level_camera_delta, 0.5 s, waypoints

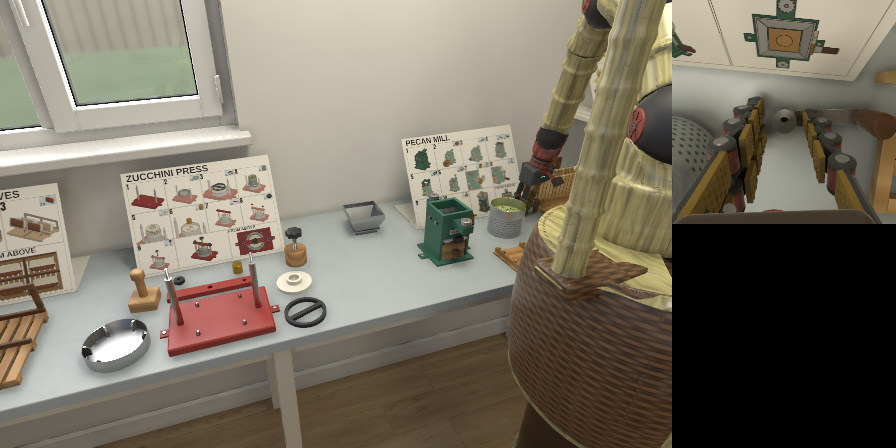R 602 660 1261, -9 98 19, 90 0 43, 34. Base. Camera 690, -2 48 88, 100 4 0

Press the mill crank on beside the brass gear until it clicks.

R501500499514500506500 B500500500
